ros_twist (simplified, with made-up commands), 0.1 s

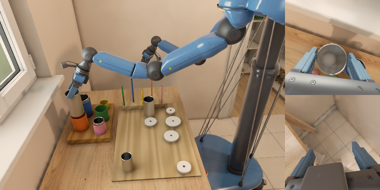R 660 -215 884, 49 0 -87, -12 -99 -6, 94. L 786 462 1029, 48 31 -82, 53 -85 0, 73. Base. Camera 95 1162 1587, 33 -77 -55, -93 -36 -5

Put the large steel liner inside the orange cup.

right_twist: {linear: {x: 0.000, y: 0.000, z: 0.000}, angular: {x: 0.00, y: 0.00, z: 0.00}}
right_gripper: {position: 0.094}
left_twist: {linear: {x: 0.000, y: -0.001, z: -0.032}, angular: {x: 0.00, y: 0.00, z: 0.00}}
left_gripper: {position: 0.063}
cmd_vel: {linear: {x: 0.000, y: 0.000}, angular: {z: 0.00}}
